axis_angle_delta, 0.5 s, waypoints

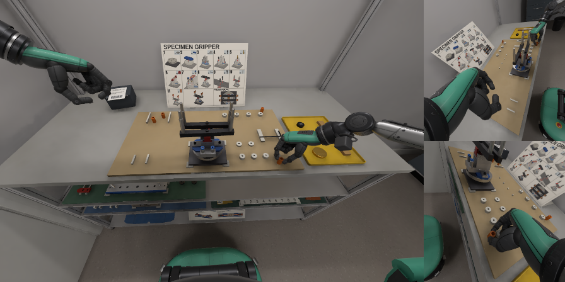R 422 -271 39, -18 18 -97, 71 70 0, 2, tips 15 35 124, 16 60 125, 6 43 72, -10 40 63, -21 40 57. L 480 272 248, -24 -24 -94, -70 71 0, 4, tips 18 -33 106, 18 -61 108, 6 -43 74, -10 -40 66, -22 -39 60. Base. Head -3 40. Camera 147 -4 456, 67 -4 -74, -5 -100 1

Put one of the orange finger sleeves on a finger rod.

right position: 0.0 0.0 2.1; gripper: 0.0; thumb: 0.1 0.9 -0.3; index: 0.1 -0.8 -0.3; middle: 0.0 0.0 -0.5; ring: 0.0 0.0 -0.5; little: 0.0 0.0 -0.4
left position: 0.0 0.0 0.0; gripper: 0.4; thumb: 0.0 0.0 0.0; index: 0.0 -0.1 0.0; middle: 0.0 0.0 0.0; ring: 0.0 0.0 0.0; little: 0.0 0.0 0.0
